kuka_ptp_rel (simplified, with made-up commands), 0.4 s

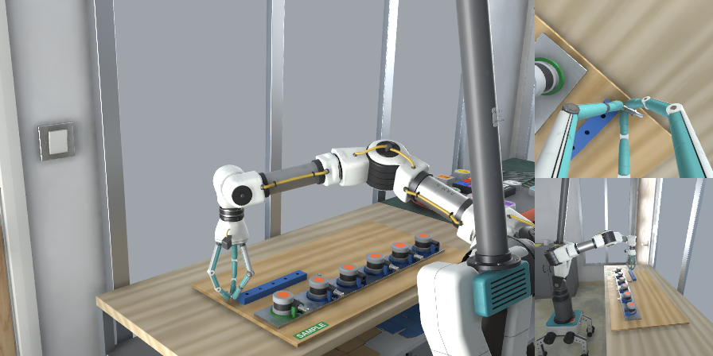R joints 123 -2 -107 73 115 -80 52, 661 142 35, 0 0 -100, 95 31 0, 7, tips 0 -8 198, 10 5 198, -9 5 199. Torso joints 193. Base. Camera -499 914 742, 77 -58 -28, -60 -80 1

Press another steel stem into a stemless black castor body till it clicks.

PTP_REL {A1 4.90, A2 7.98, A3 1.42, A4 9.80, A5 2.74, A6 -2.08, A7 4.22}
GRIP(0.0)
SET_thumb({thumb_x 0.0, thumb_y -1.2, thumb_z 0.5})
SET_index({index_x -1.2, index_y 1.5, index_z -0.1})
SET_middle({middle_x 0.2, middle_y -0.4, middle_z -1.4})
SET_torso({t1 2.4})
SET_base({forward 0.4, left 0.0, turn_left -0.02})
